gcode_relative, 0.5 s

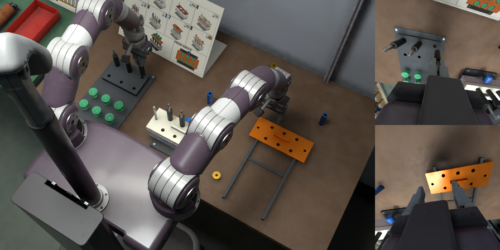R 566 -252 103, -1 0 -100, 1 -100 0, 70. L 502 254 147, 0 0 -100, 0 -100 0, 9. Base. Camera -250 -457 1573, 38 26 -89, 52 -85 -3

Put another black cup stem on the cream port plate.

T1 G91 G1 X-0.3 Y-0.5 Z0.1
T2 G91 G1 X-47.6 Y-82.6 Z73.2 A0.0 B0.0 C0.0 S0.0
